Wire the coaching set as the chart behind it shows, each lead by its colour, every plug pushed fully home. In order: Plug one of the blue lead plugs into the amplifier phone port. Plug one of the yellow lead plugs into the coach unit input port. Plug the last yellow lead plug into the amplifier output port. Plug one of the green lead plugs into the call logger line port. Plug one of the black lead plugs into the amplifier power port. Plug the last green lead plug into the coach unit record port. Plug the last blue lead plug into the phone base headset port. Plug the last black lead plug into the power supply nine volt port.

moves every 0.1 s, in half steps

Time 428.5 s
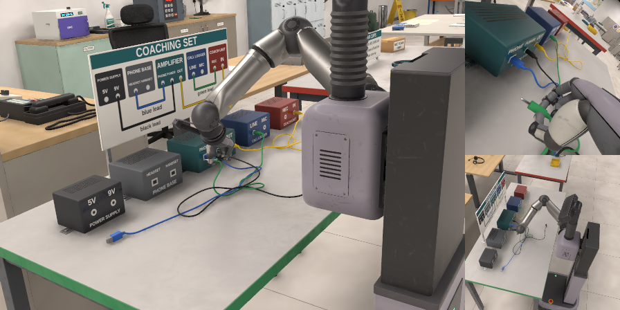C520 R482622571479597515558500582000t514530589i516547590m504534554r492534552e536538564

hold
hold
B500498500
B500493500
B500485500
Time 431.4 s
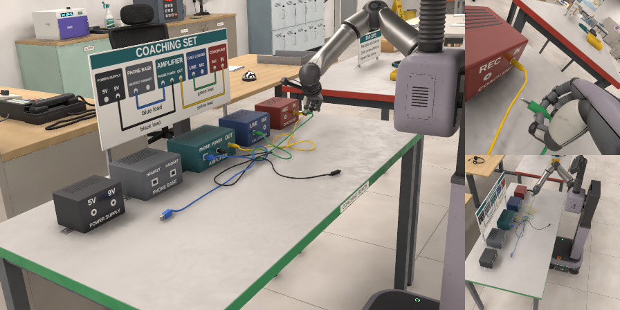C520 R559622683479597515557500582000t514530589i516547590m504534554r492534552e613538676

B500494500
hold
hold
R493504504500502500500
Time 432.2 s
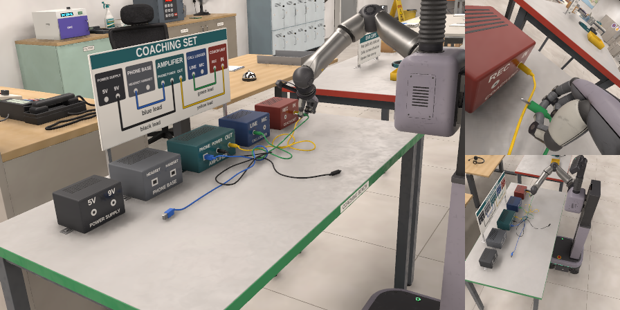C520 R554626689480597516560500580000t514530589i516547590m504534554r492534552e610542677

R450528537
R460520530501506501500
R468510522
R480502514
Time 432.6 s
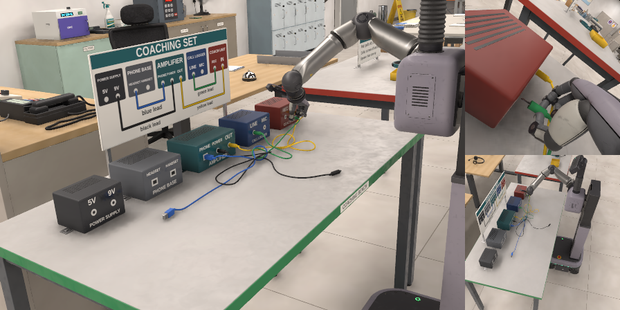C520 R548629694480597517563500578000t514530589i516547590m504534554r492534552e605547676

R487500507
R494498503
hold
hold
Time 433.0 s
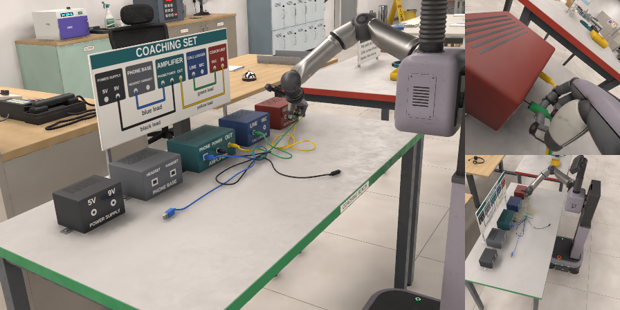C520 R547629694480597517563500578000t513530589i516547590m504534554r492534552e604548676

R500498497
R503498494
R507498493
R507498493
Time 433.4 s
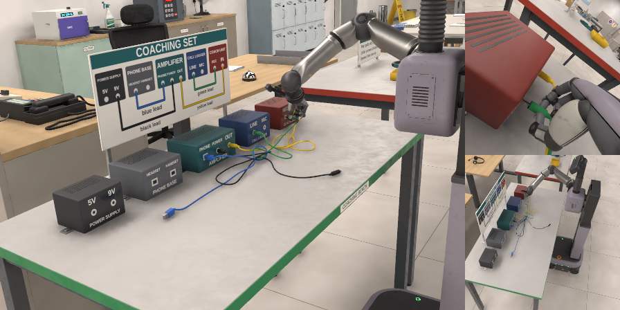C520 R548629694480596517563500578000t514530589i516547590m504534554r492534552e604548676

hold
R504498496
R503498497
hold
hold
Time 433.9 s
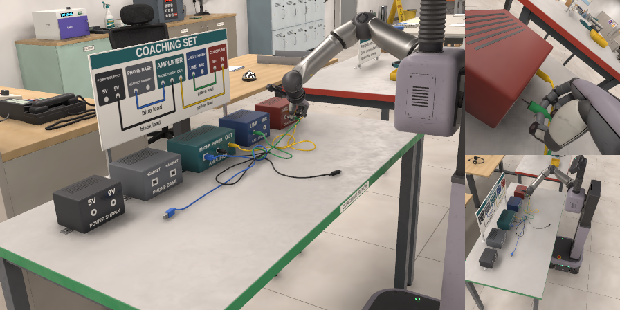C520 R548629693480596517563500578000t514530589i516547590m504534554r492534552e605547676

hold
R499498499
R496498501500502500500
R494498503
R493498504500504500500
R493498504
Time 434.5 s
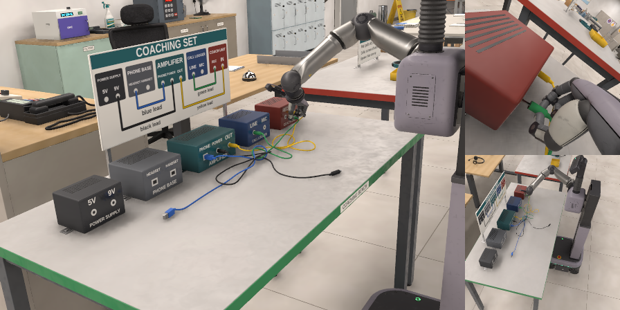C520 R548629694480597517564500577000t514530589i516547590m504534554r492534552e604548676

R494498503
R494498503
hold
hold
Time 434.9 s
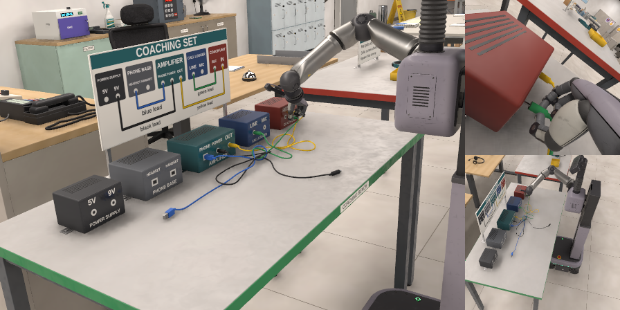C520 R547629694480597517565500576000t513530589i516547590m504534554r492534552e604548676

hold
R499498499
R504500496
R506500494
R507500493
